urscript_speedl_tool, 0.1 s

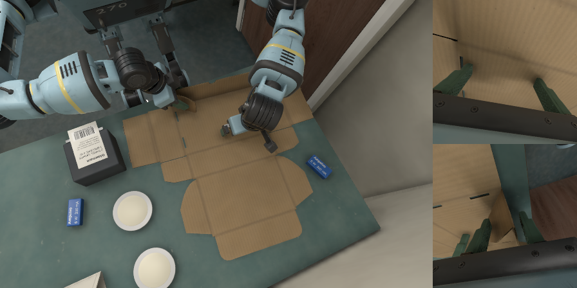R -72 689 385, 45 88 15, -30 -1 95, 50. L 111 722 309, -9 97 24, -94 0 -34, 110. Base. Camera 738, 4 94 33, 100 -5 0

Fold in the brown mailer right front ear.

speedl(in_tool([0.129, -0.002, -0.098, 0.00, 0.00, 0.00]), a=5) # right
rq_move(49) # right
speedl(in_tool([0.000, 0.000, 0.000, 0.00, 0.00, 0.00]), a=5) # left
rq_move(0) # left
set_base([0.000, 0.000, 0.00])
